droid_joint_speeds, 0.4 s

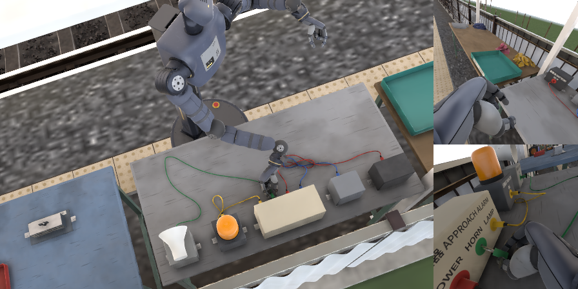R joints 31 0 -21 57 -51 -96 163, 626 -327 23, 63 -50 -59, -62 -78 0, 2, tips 15 35 123, 16 59 125, 6 44 68, -10 40 60, -21 39 54. L joints -15 45 31 130 56 -65 65, 477 345 263, 44 -60 -67, -81 -58 0, 13, tips 15 -27 124, 15 -67 125, 7 -44 74, -10 -40 66, -21 -39 60. Torso joints 779. Base. Camera 867 -868 1930, -29 30 -91, 84 54 -9

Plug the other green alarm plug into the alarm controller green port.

[0.01, 0.00, 0.03, 0.04, 0.04, -0.03, -0.09, 1.00, 0.000, 0.000, 0.000, 0.000, 0.000, 0.000, 0.000, 0.000, -0.009, -0.002, 0.002, -0.006, -0.001, 0.003, -0.006, 0.00, 0.00, 0.00, 0.00, 0.00, 0.00, 0.00, 0.87, 0.000, 0.000, 0.000, 0.000, 0.000, 0.000, 0.000, 0.000, 0.000, 0.000, 0.000, 0.000, 0.000, 0.000, 0.000, 0.000, 0.000, 0.000, 0.000]
